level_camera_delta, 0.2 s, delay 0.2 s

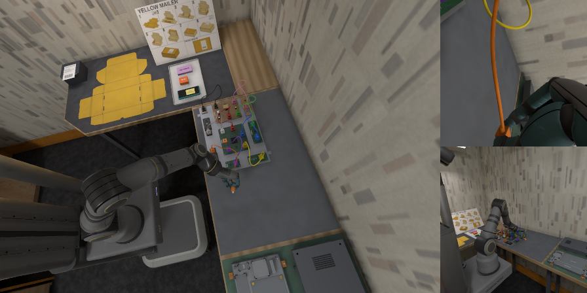R -46 809 167, 8 85 -52, 99 -14 -7, 4, tips 13 26 104, 14 49 106, 6 37 56. Base. Camera 903, -11 91 39, 99 12 0

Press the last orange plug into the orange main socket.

R496415523528523480496t501506499i501494498m500500500 B500500500
